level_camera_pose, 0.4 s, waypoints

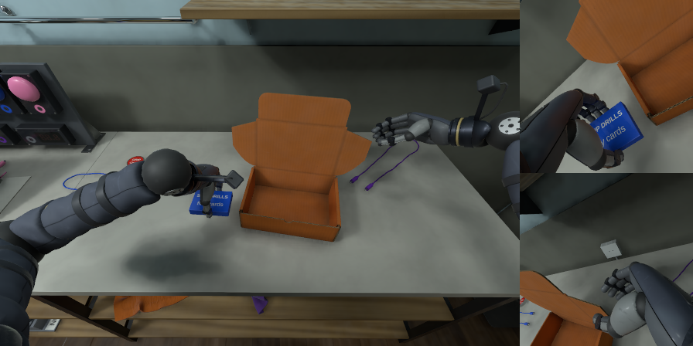R 302 341 467, -87 49 5, 12 12 99, 36, tips 15 21 124, 21 73 125, 4 73 126, -13 73 122, -28 75 109. L -116 451 353, 1 100 -2, -11 -2 -99, 61, tips 15 -8 124, 21 -84 126, 4 -84 125, -13 -84 122, -27 -81 109. Base. Head 10 45. Camera 563, 0 71 70, 100 0 0
R575585367413549505512512599036t500500500i500500500m500500500r500500500l500500500 L471613338501600498489498401061t500500500i500500500m500500500r500500500l500500500 B500500500 E500500

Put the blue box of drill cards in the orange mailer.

Ri500499500m500499500r500499500 L512611345501600499484500401047t500486499i500507500m500506499r500501500
